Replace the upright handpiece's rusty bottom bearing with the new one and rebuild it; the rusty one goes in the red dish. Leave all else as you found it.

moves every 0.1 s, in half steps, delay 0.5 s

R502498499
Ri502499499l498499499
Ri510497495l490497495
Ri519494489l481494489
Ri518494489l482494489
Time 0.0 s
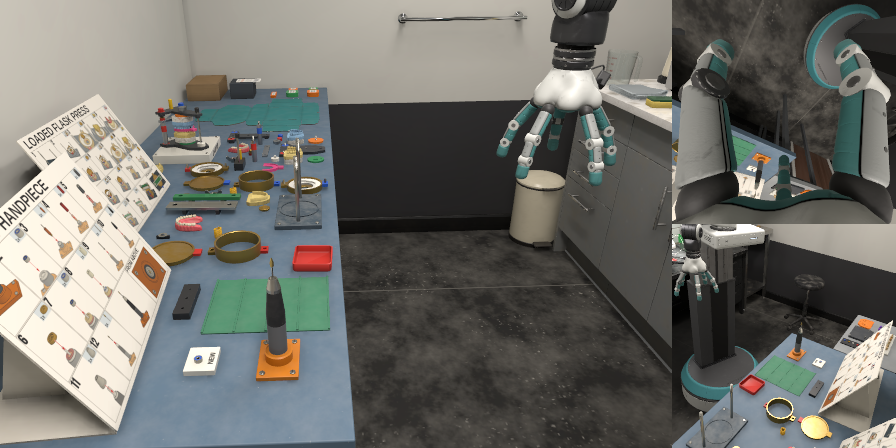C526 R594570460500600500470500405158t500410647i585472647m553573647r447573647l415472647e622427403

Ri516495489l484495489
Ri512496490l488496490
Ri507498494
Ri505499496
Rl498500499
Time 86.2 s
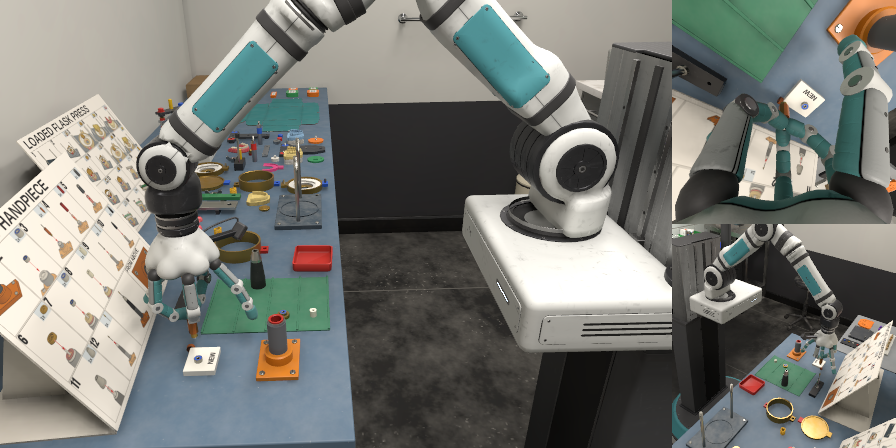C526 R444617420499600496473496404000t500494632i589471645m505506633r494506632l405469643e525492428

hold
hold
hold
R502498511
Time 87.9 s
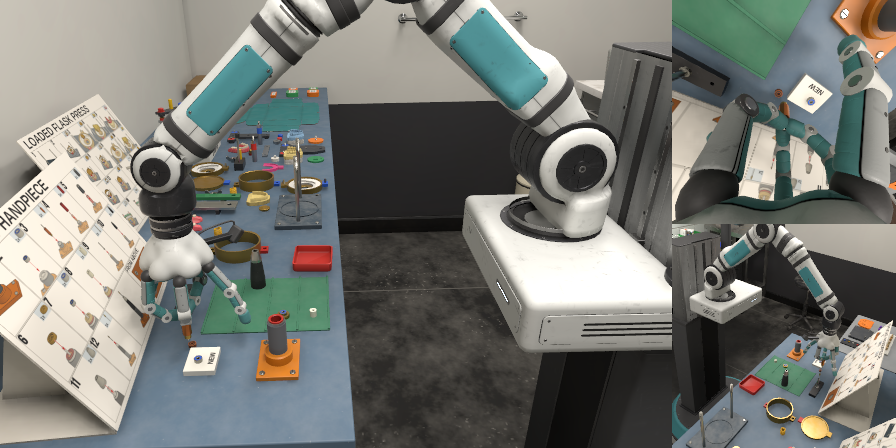C526 R442620421499600496469496405000t500494631i589471645m505506633r494506632l405469643e523494428

R519494473500470500500
R518496476500472500500
R513496486500482500500
R506498494
hold
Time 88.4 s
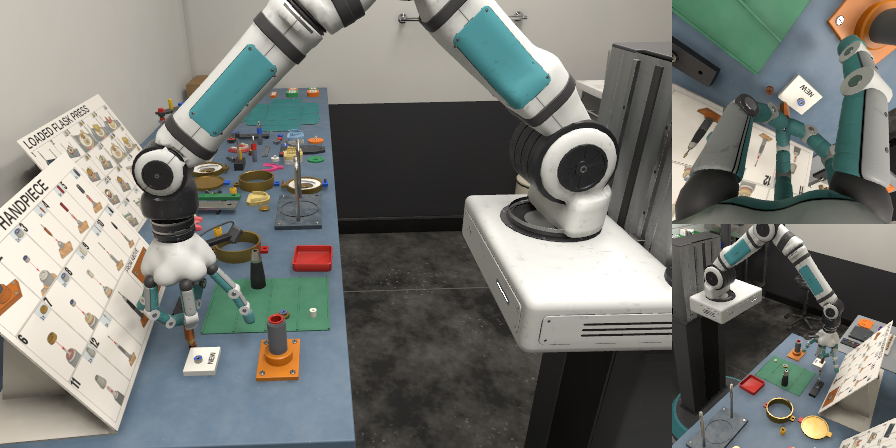C526 R445619417499600497483497401000t500494631i589471645m505506633r494506632l405469643e525493426

hold
hold
R502500503
R502502503
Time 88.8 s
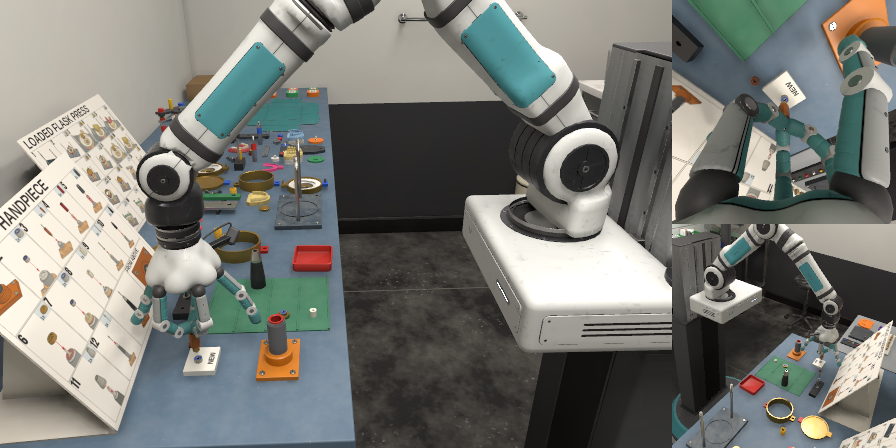C526 R448619411500600497502497400000t500494631i589471645m505506633r494506632l405469643e526491424

R504506502
R503508501
R503508501
R501508502
R501508502
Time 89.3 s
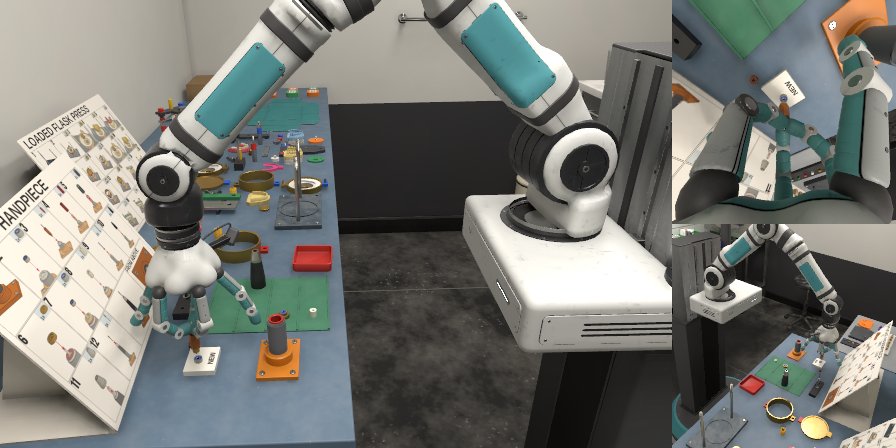C526 R448619411500600497503497400000t500494631i589471645m505506633r494506632l405469643e526491424

R501508502
hold
hold
Rt499516482m491489488r509487487
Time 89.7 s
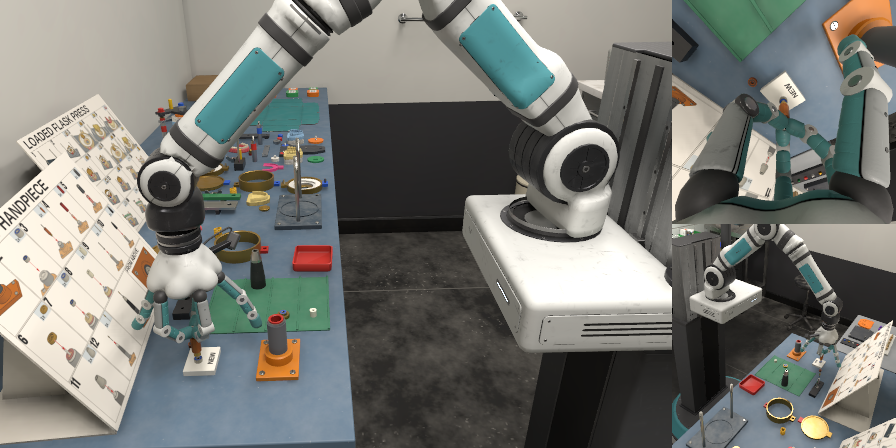C526 R448621411500600497503497400000t500494631i589471645m505506633r494506632l405469643e525492424

Rt499516482
Rt499517481m490488487r509486486
Rt499518480m490488486r510485485
R502484503t499520478m489486484r511484483
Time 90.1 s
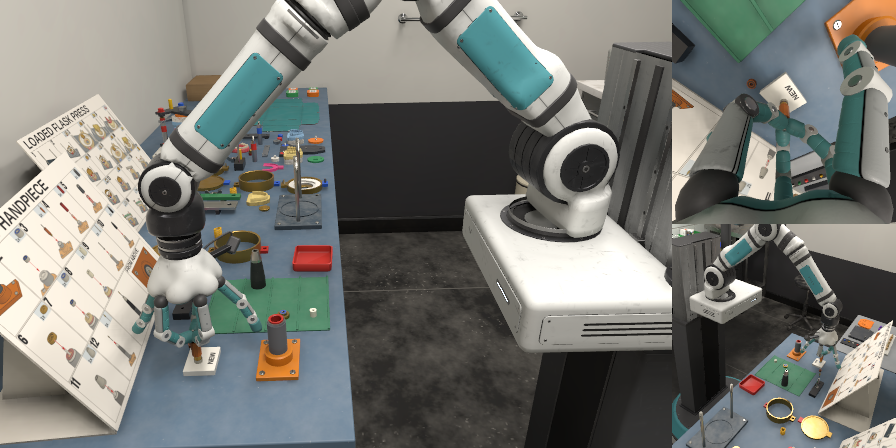C526 R448622411500600497503497400000t500494631i589471645m505506633r494506632l405469643e525493424

R504464502t499520478
R511436503t499519478
R524420502t499519478
R550426506
R574444508
R594464510
R606478510
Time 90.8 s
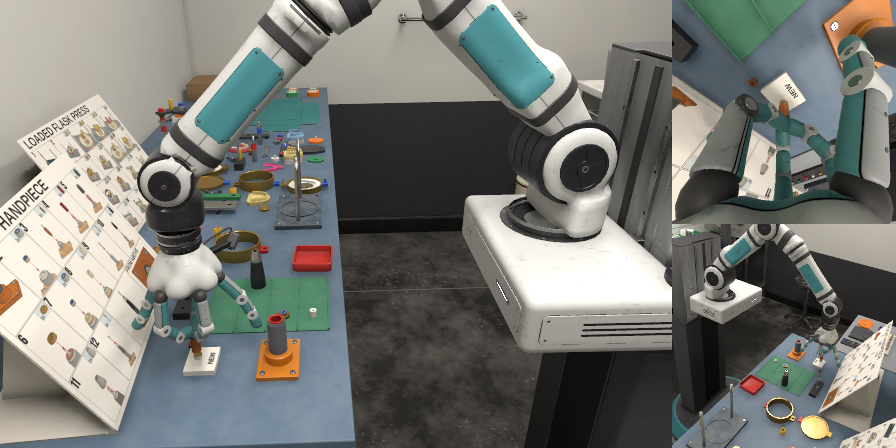C526 R448619411500600497503497400000t500494631i589471645m505506633r494506632l405469643e526491424

R596488509
R574492508
R542494505
R518496503
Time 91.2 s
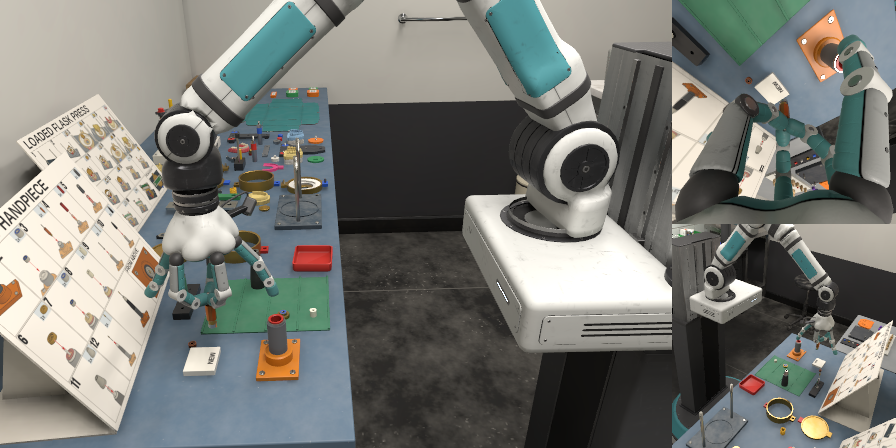C526 R460604412499600497503497400000t500494631i589471645m505506633r494506632l405469643e544479426

hold
hold
R502502503
R502504503498500501500
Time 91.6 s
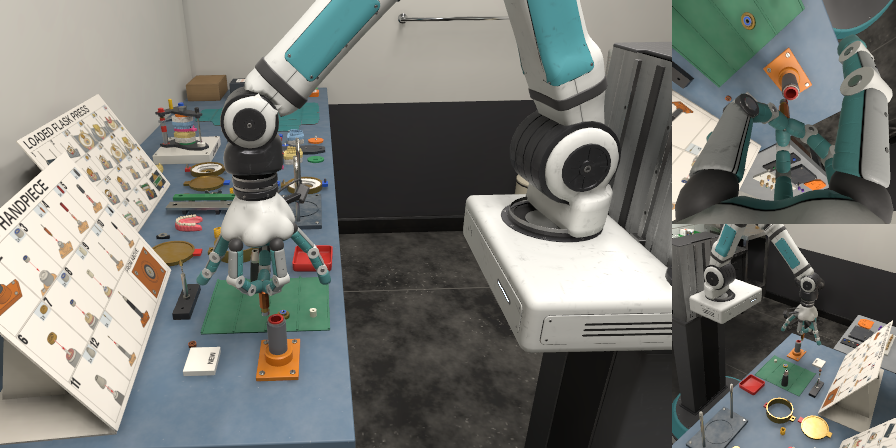C526 R477602414499600497503497400000t500494631i589471645m505506633r494506632l405469643e555474427

R502508503
R501510502
R501514502
R503514501
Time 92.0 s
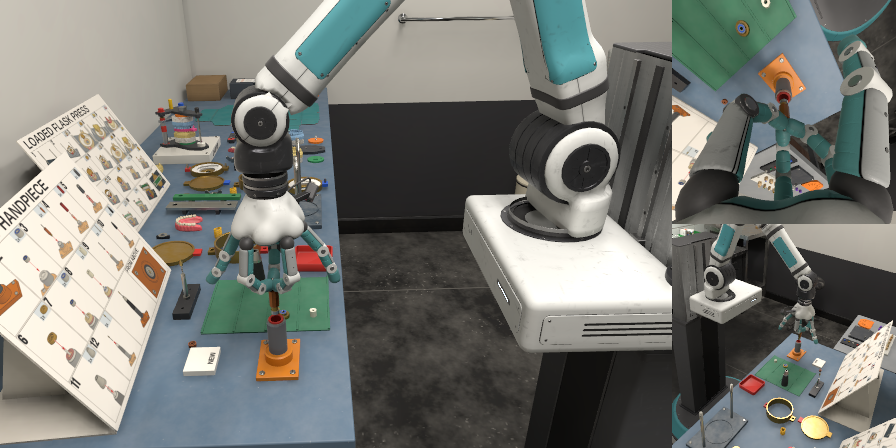C526 R479602414500600497503497400000t500494631i589471645m505506633r494506632l405469643e557474428

R504516502
R502516503
R501516502
R503516501
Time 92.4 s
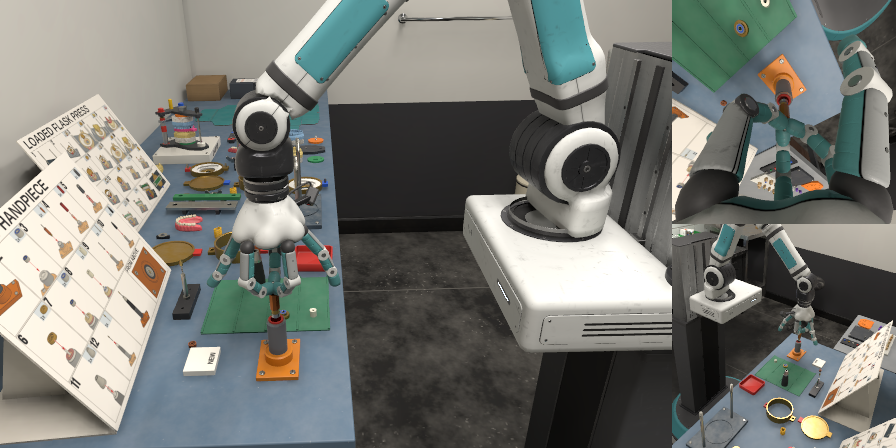C526 R479604414500600496503496400000t500494631i589471645m505506633r494506632l405469643e555474428

R503516501
R502516503
R502516503
R504516502
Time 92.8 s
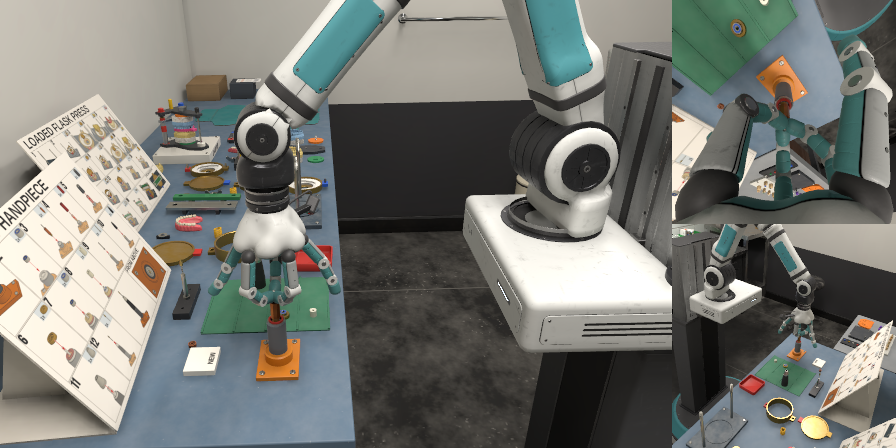C526 R479607414500600496503496400000t500494631i589471645m505506633r494506632l405469643e553475427

R503516501
R503514501
R501508502
R502502503t499519478m488486484r512484483
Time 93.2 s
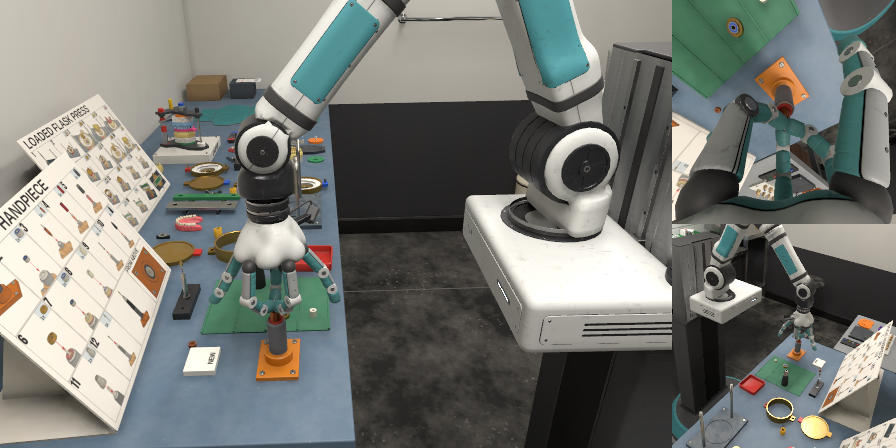C526 R479612414500600496503496400000t500494631i589471645m505506633r494506632l405469643e550476427

Rt499519478
Rt499519478
Rt499515484m491489488r509487487l496499498
Rt500506495m497496496r503495496l499500499
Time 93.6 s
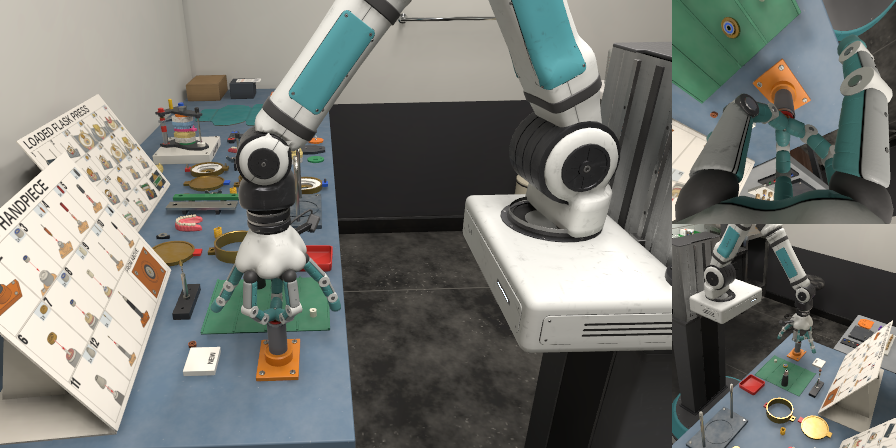C526 R479615414500600496503496400000t500494631i589471645m505506633r494506632l405469643e547478426

Rt500499500m500501500r500500501l501500500
Rr500501500l501500501
Rt500499500m500501500r499501500
Rt500499499m500501499
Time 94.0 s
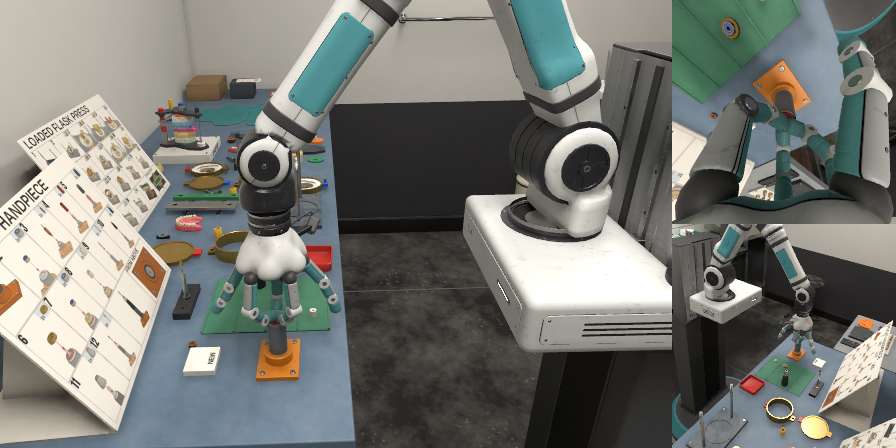C526 R479615414500600496503496400000t500494631i589471645m505506633r494506632l405469643e547477426

Rt500497499i504499498m502503499r498503499l498500499
Rt500492500i511497494m504506499r496506499l492498495
Rt500488501i515495491m506508500r494509500l491497494
Rt500488501i515495490m506509500r495509500l488496491
Rt500493501i512496491m504506501r497506501
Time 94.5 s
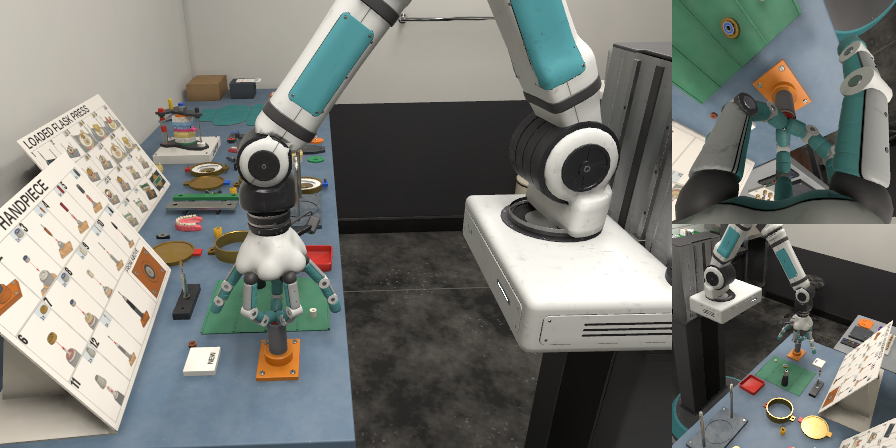C526 R479615414500600496503496400003t500492632i589471645m506507633r493507633l405469643e547477426

Ri510497492l495498496
R501496502l496499497
R501488502l496499497
R504476502l496499496
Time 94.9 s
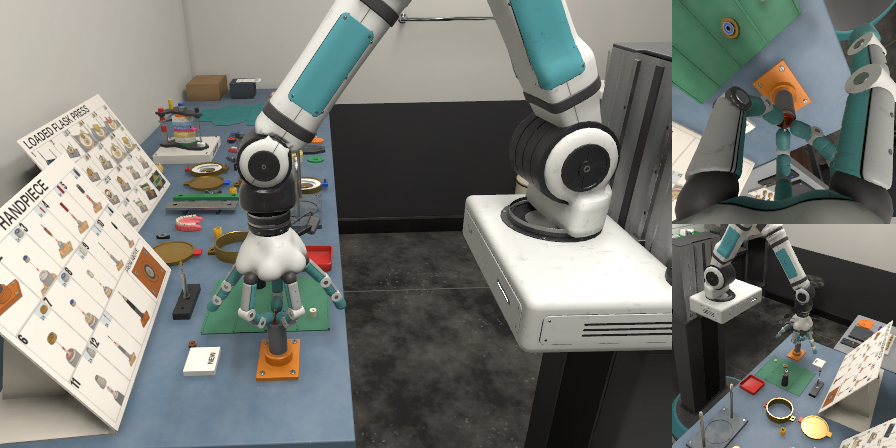C526 R479615414500600496503496400019t500483632i600467639m510513632r489514632l398467638e547478426

R502464503i501500499l496499496
R502460508
R501476522
R500500539
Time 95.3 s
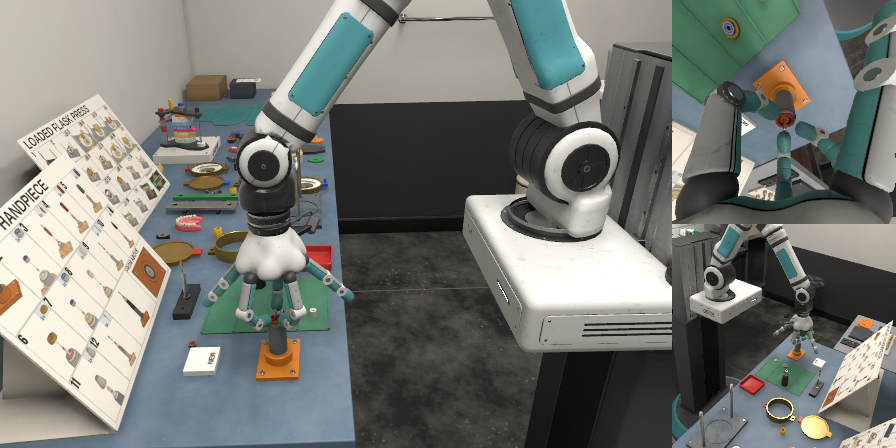C526 R479615414500600496503496400028t500478632i611464630m513518633r487518632l391465633e547478426

R498526559503500501500
R498546575504500500500
R500558583
R498558584504500500500
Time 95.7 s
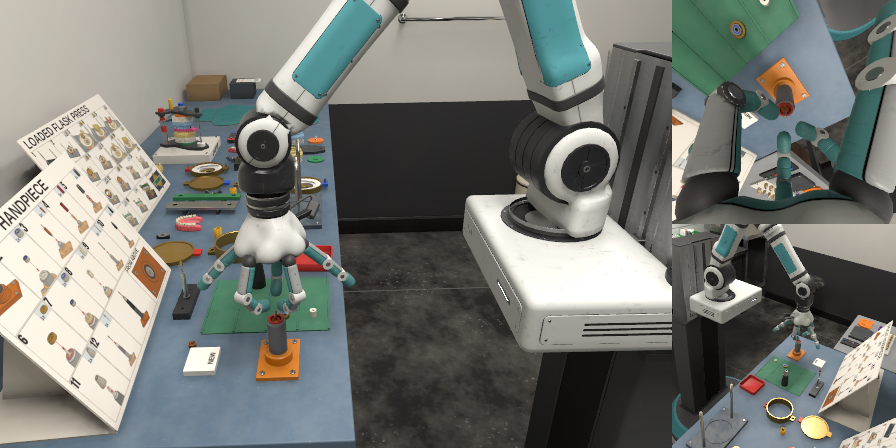C526 R479608415499600496503496400028t500478632i612464630m513518633r487518632l388464629e552476427

R500546572
R501534553
R501518530
R500506512
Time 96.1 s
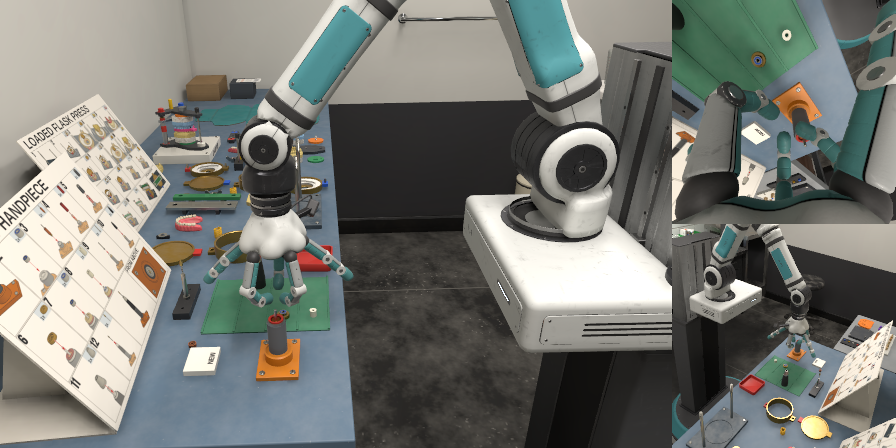C526 R478615428500600498503498400028t500478632i613464629m513518633r487518632l387464629e549477430

hold
R503498501
hold
hold
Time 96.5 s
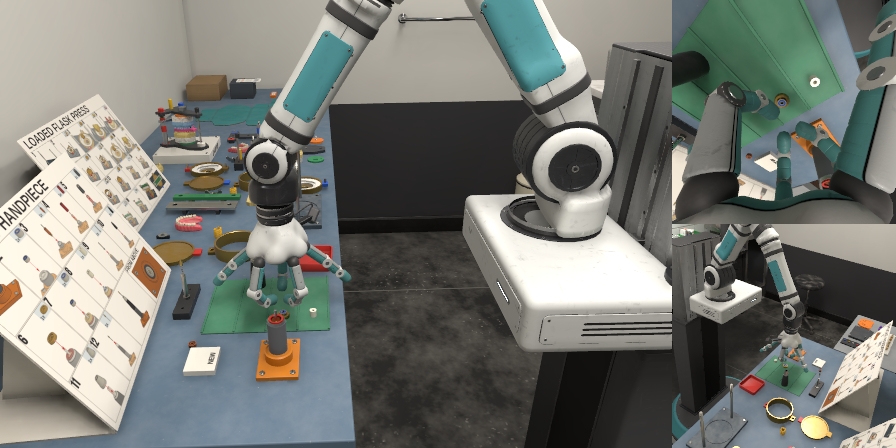C526 R478625441500600499503499400028t500478632i613464629m513518633r487518632l387464629e540481436

R503516501
R503534501
R503540501
R501534502
R501526502
R503518501
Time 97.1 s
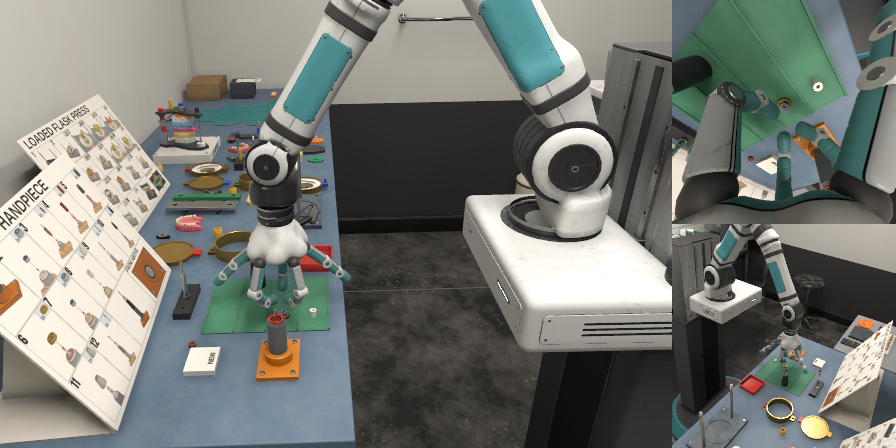C526 R478625442500600500503500400028t500478632i613464629m513518633r487518632l387464629e540481436

hold
R503502501
hold
hold
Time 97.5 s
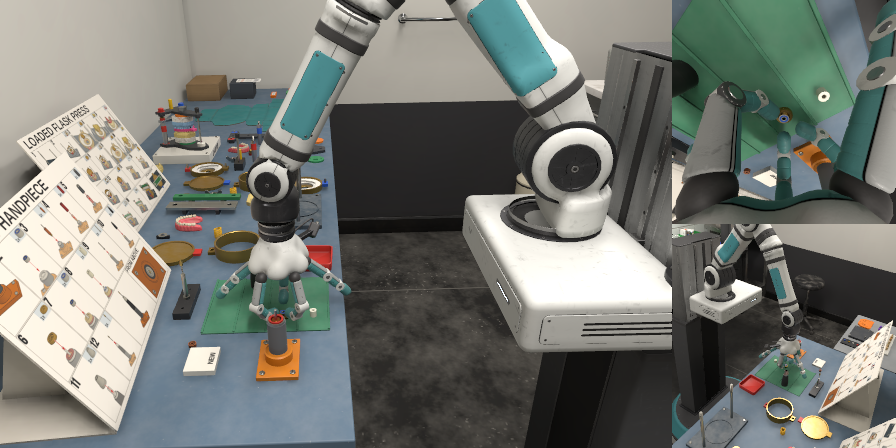C526 R478633442500600500503500400028t500478632i613464629m513518633r487518632l387463629e534485437

R501498502t500502500m499498500r501499500
Rt500505500m497496500r503496500
hold
Rt500505500m497496500r503496500
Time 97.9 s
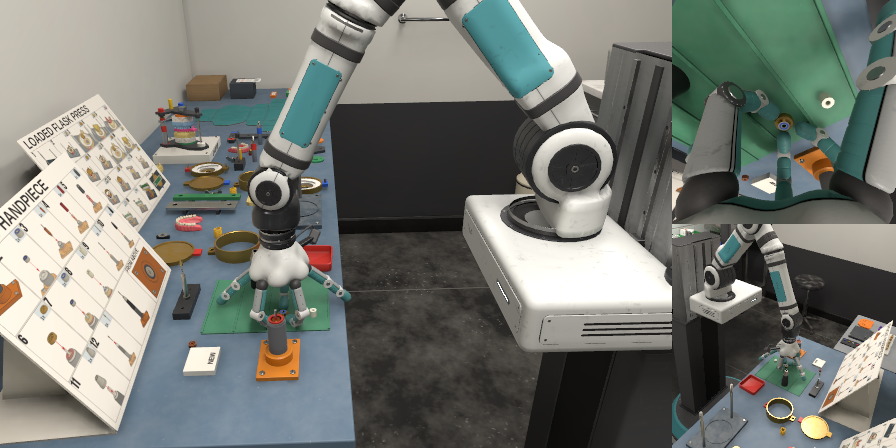C526 R478635442500600500503500400028t500478632i613464629m513518633r487518632l387463629e532486437

Rt500500499m499500500r500499500
Rt500510493i497501502m494492493r506492494l503501503
Rt500510492i494502505m494491492r506492493l505501505
Rt500510493r506492493l506502505
R503496501t500511492i496501503m494491493l506502505
R502482499i496501504r506491493
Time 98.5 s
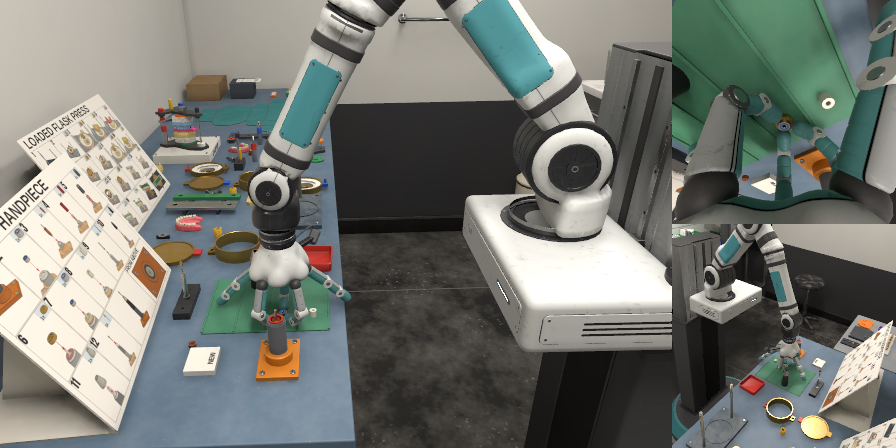C526 R478635442500600500503500400019t500483633i613464629m511514633r490514633l387463629e532486437

R503464494i495501504m493490492r507491492l506502504
R502448471t500512491i494502504l505502504
R504440447i497501502r507490491l506502504
R504434431t500513490i496501502m493489491l505501503
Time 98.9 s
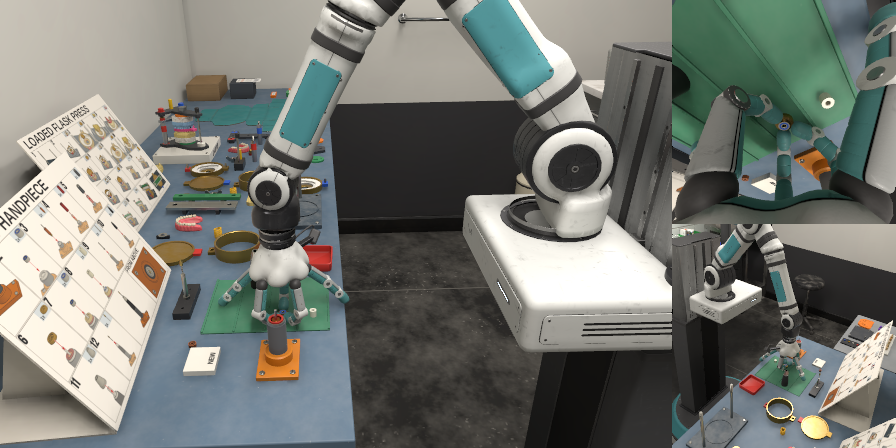C526 R478635442500600500503500400017t500484632i608465633m510514632r490513632l391464633e532486437

R505432425i496501503m492489490
R505432425t500514489i495502503m492488490r508489490l504501502
R502434429i495502503l503501502
R502444441t500515488m492487489r509488489l503501502
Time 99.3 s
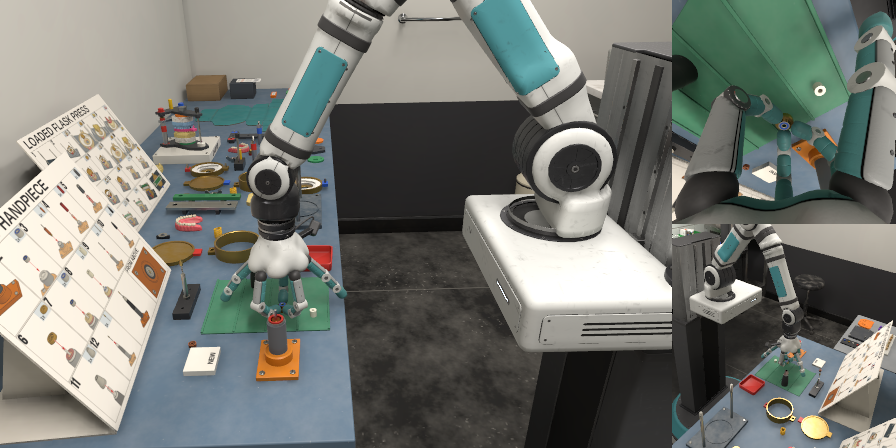C526 R478627438500600500503500400017t500484632i602467638m510514632r490513632l398467638e540481434

R503458457i497501502l503501502
R503478477t500516487i497501502m491487488l503501502
R501490495
Rt500516486i497501502m490486487r509487488l503501502
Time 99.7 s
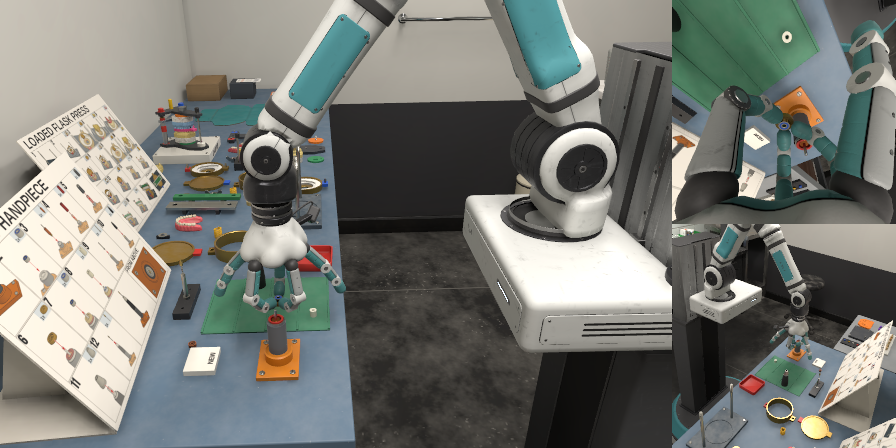C526 R479615424500600500503500400017t500484632i598468640m510514632r490513632l402468640e548477429

R501498502i497501501l503501501
Ri497501501
Rm491486488l502501501
Ri499500501l501501501
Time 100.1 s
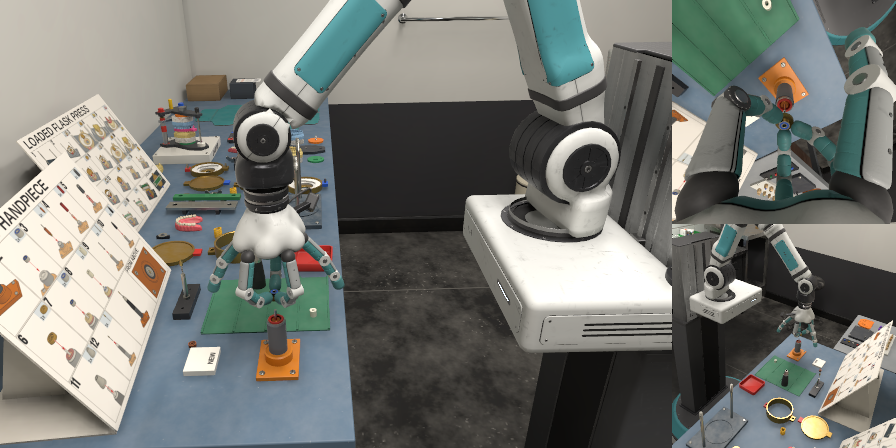C526 R479606414500600500503500400017t500484632i594469643m510513632r491513632l406469643e554475427

R502502503502500499500
R502510503
R501520502503500501500
R503526501
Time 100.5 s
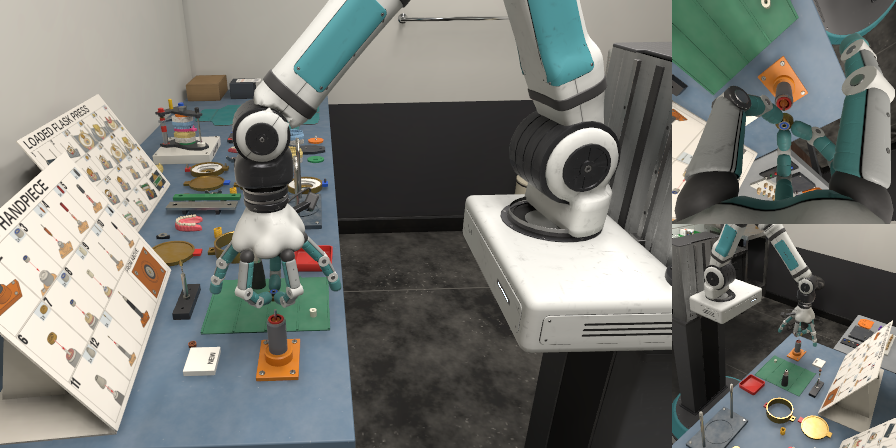C526 R479606413500600500503500400017t500484632i590471644m510514632r490513632l410470644e554475427

R504522502
R502514503t500515487m491487488r508488489l501500500
R502510503
R502510503
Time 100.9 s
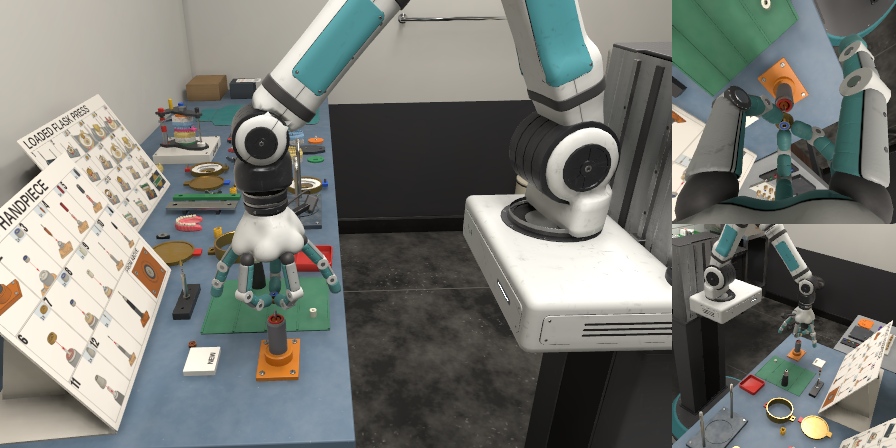C526 R479607414500600501503501400017t500484632i590471645m510514633r490513632l410471645e553475426

R504510502
R501510502
R501508502
R501508502
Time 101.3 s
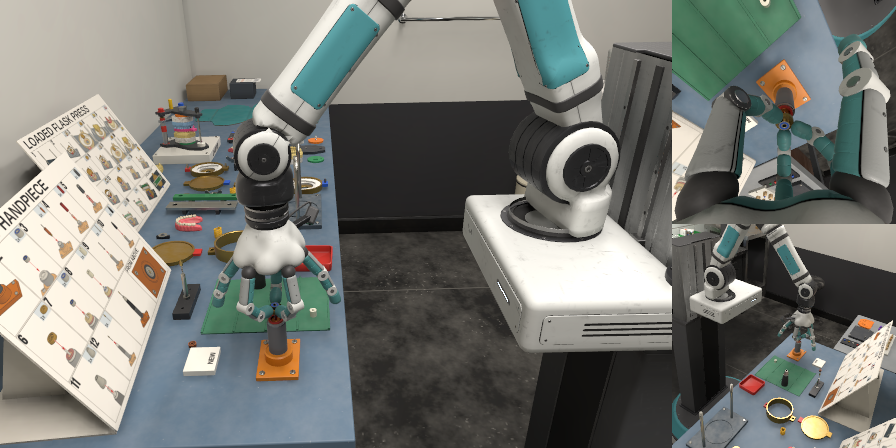C526 R479612414500600502503502400017t500484632i590471645m510514633r490513632l411471645e550477426

hold
hold
R504500502
hold
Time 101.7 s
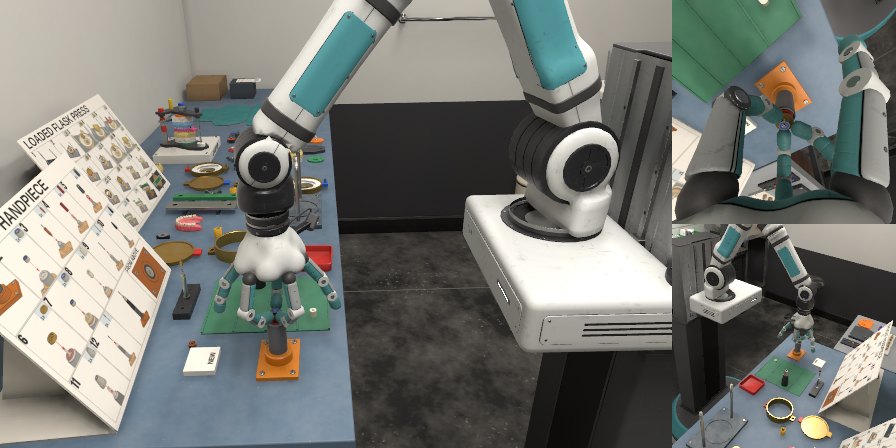C526 R479615414500600502503502400017t500484632i590471645m510514633r490513632l411471645e547478425

Rt500512490m493489491r507490491
Rt500504497m498496497r503496497
Rt500499500m501500500r500501500
hold
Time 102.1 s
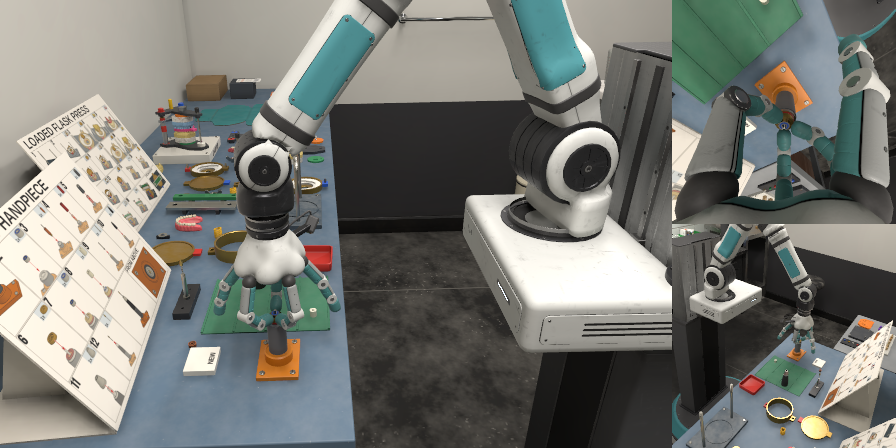C526 R479615414500600502503502400017t500484632i590471645m510514632r490513632l411471645e547478425

Rt500499500m501501500r499501500
Rt500498500m501502500r499502500
hold
R501488502r499501500
R501474502i509497495l491497495
R503458505i513496492l487496492
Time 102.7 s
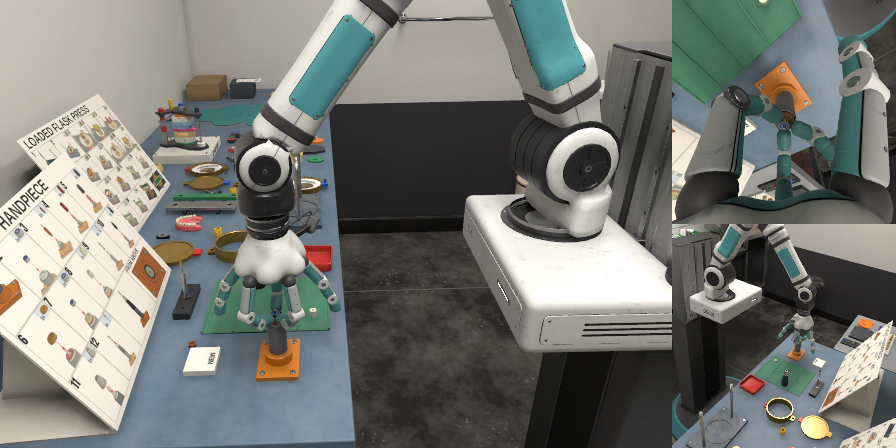C526 R479615414500600502503502400018t500483632i590471645m510514632r490514632l411471645e547478425

R505452509i513496492l487496492
R511468523i512496491l487496492
R520496542i512496491l491497494
R527526563l492497493
R534548578497498499500i506498495l495498495
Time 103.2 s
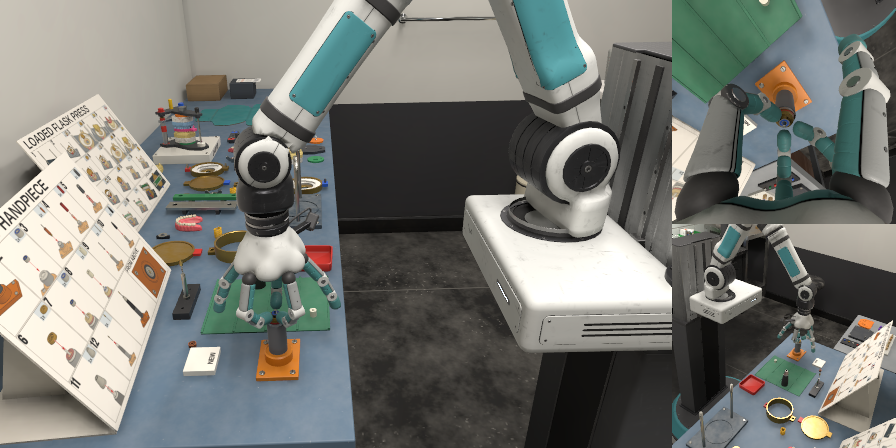C526 R479613414500600502503502400022t500481632i591470645m511515632r489515632l410471645e549477425

R538560584l493498494
R538560584
R531550570l496499496
R524536553l497499497
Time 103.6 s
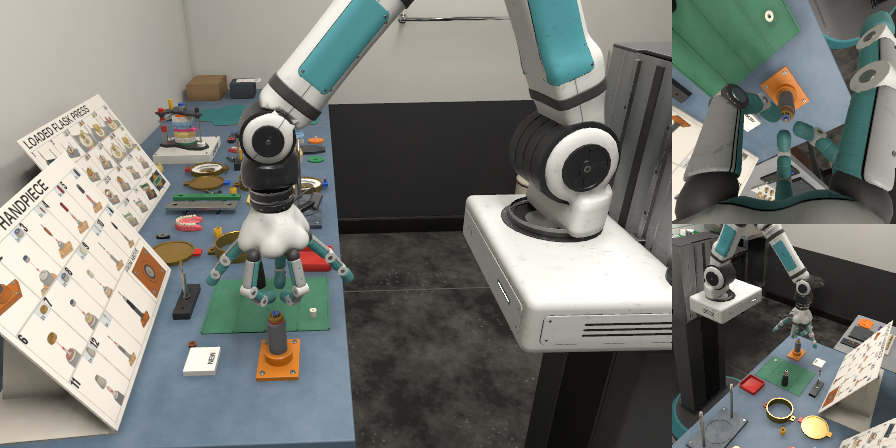C526 R481607418500600501503501400022t500481632i606465635m511515632r489515632l393465634e554475428

R514520529
R507506512
hold
hold
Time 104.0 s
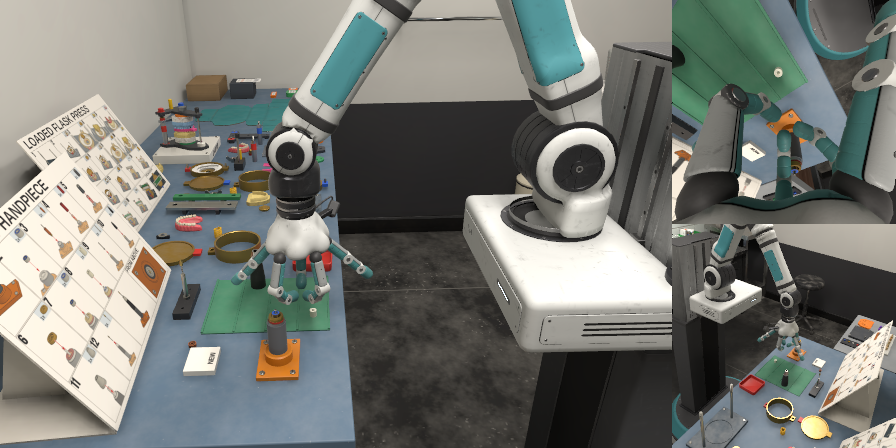C526 R488619435500600500504500400022t500481632i612463630m511515632r489515632l389464631e550476433

hold
hold
hold
R502500499
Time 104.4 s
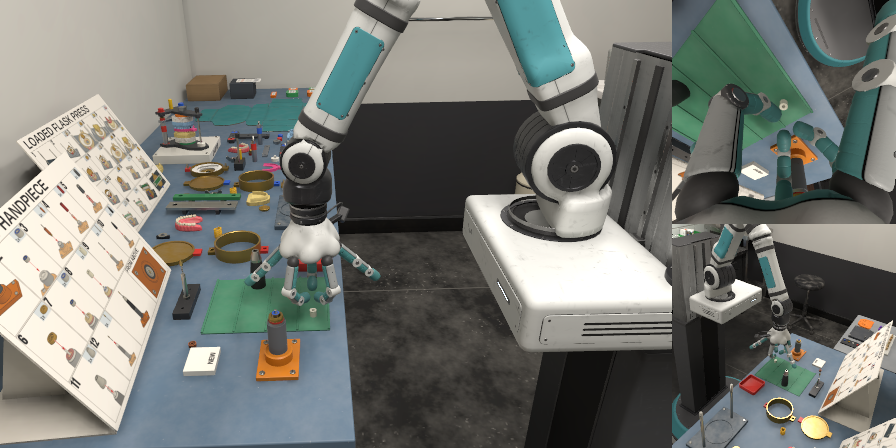C526 R491625442500600500504500400022t500481632i612463630m511515632r489515632l389464631e548477436

hold
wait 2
R502514503
R503532505
R502538503
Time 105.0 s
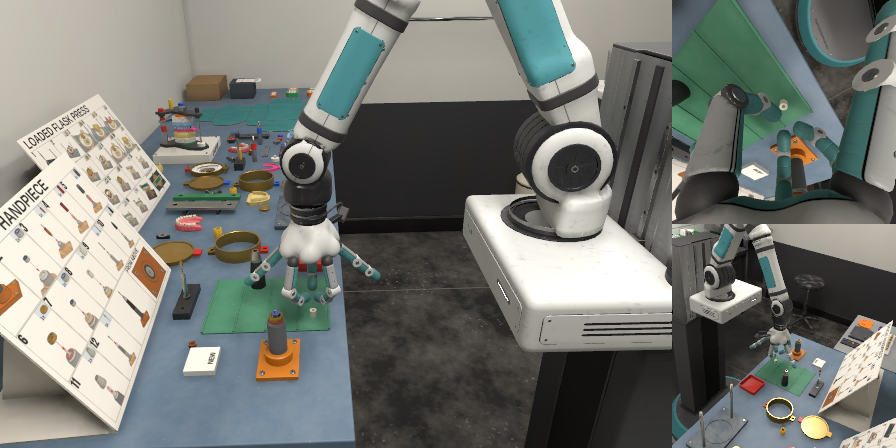C526 R491625442500600500504500400022t500481632i612463630m511515632r489515632l388464630e548477436

R501532502
R501526502
R503518501
R501508502
hold
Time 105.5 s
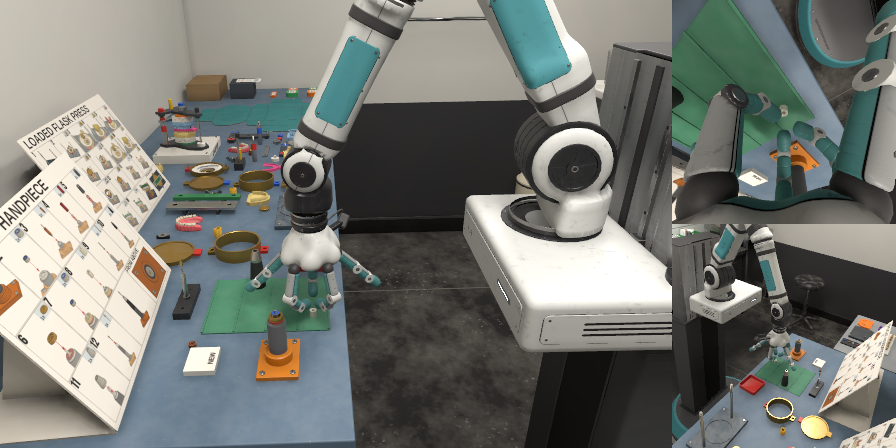C526 R491629443500600500503500400022t500481632i612463630m511515632r489515632l388464630e545479436

hold
hold
Rt500503500m498497500r502498500l499499499
Rt500504500m497496500r503496500
